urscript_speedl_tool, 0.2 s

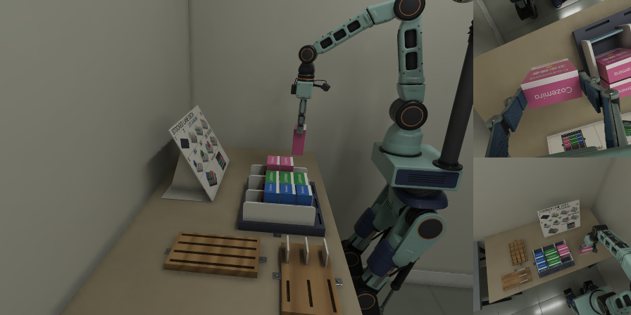R 267 358 1328, -1 100 0, -23 0 -97, 88. Base. Camera 570, 1 35 94, 100 -2 0

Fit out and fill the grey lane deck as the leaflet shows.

speedl(in_tool([-0.030, 0.167, -0.074, -0.01, 0.00, -0.11]), a=5)
rq_move(102)
set_base([0.000, 0.000, 0.00])
